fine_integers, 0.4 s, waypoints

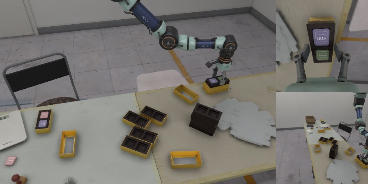R 194 524 80, 1 -1 -100, -99 -12 -1, 68. Base. Camera 1095 -144 946, -71 15 -69, 21 98 0
19420,52442,8009,23540,-20785,148,6761,0,0,0

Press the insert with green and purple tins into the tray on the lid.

19408,52409,9211,23548,-20669,200,6759,0,-33,0
